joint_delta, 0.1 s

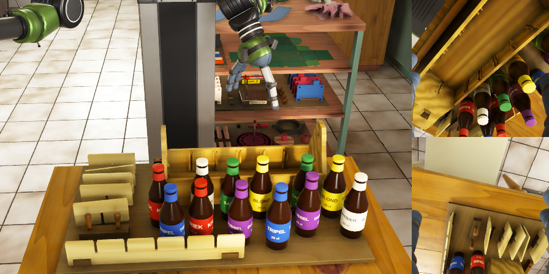R joints 25 24 78 28 -73 134, 626 -425 1039, 0 0 -100, -95 -32 0, 126, tips 0 -75 146, 12 74 147, -12 74 147. L joints -18 -17 125 -33 -85 -127, 389 184 1038, 0 0 -100, 78 63 0, 126, tips 0 75 145, 12 -74 147, -12 -74 147. Torso joints 816. Base. Camera 1543 1 1599, -86 5 -51, 6 100 0

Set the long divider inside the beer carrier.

R499450583482483532483t500512500i500489500m500489500 L479540464503500491483t500488500i500512500m500512500 B500500500
